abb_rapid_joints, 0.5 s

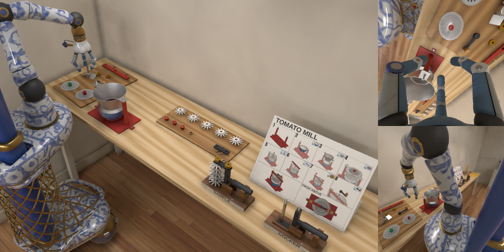R joints -75 25 -97 120 26 66 -16, 394 -37 1024, -1 -2 -100, 95 -31 0, 50, tips 0 -39 147, 26 15 147, -26 15 147. Torso joints 510. Base. Camera -927 -1211 1987, 71 32 -63, 40 -91 0
MoveAbsJ [-75.1,25.1,-96.8,119.7,26.4,66.0,-15.7], vmax, fine, tool0;
g_MoveTo 50.2;
Set_thumb [0.0,-39.1,146.8];
Set_index [26.3,15.1,146.7];
Set_middle [-25.9,14.9,146.8];
Set_torso [509.6];
Set_base [0.0,0.0,0.0];

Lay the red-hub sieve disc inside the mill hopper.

MoveAbsJ [-75.1,25.1,-96.9,119.7,26.4,66.0,-15.8], vmax, fine, tool0;
g_MoveTo 37.0;
Set_thumb [0.0,-28.4,145.5];
Set_index [19.7,11.6,145.4];
Set_middle [-19.6,11.5,145.4];
Set_base [0.1,0.9,0.0];
